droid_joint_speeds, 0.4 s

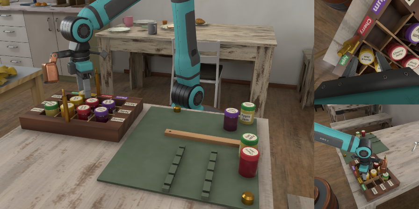R joints 19 3 110 0 67 12, 633 -193 74, 0 0 -100, 52 86 1, 54. Camera 1388 472 467, -82 -40 -42, -44 90 -1

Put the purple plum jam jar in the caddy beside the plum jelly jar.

[-0.15, -0.08, -0.08, 0.00, 0.17, 0.16, 0.45]
